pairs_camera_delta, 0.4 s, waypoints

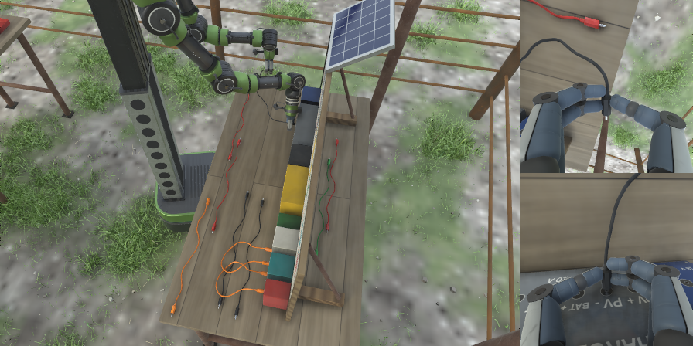R 146 -237 1783, 1 47 88, 13 -88 46, 6, tips 0 -13 127, 12 9 130, -12 11 131. L 48 -538 1937, -1 64 77, 6 -77 64, 6, tips 0 13 127, 12 -9 130, -12 -11 130. Base. Camera 2248, 0 -56 -83

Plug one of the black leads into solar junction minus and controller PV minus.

R: position x=+7 y=+1 z=-1 grip=-6 thumb thumb_x=+0 thumb_y=+10 thumb_z=-5 index index_x=+0 index_y=-9 index_z=-5 middle middle_x=+0 middle_y=-10 middle_z=-6 | L: position x=+0 y=+0 z=+0 grip=-6 thumb thumb_x=+0 thumb_y=-7 thumb_z=-3 index index_x=+0 index_y=+7 index_z=-4 middle middle_x=+0 middle_y=+7 middle_z=-4 | base forward=+0 left=+0 turn_left=+0.0
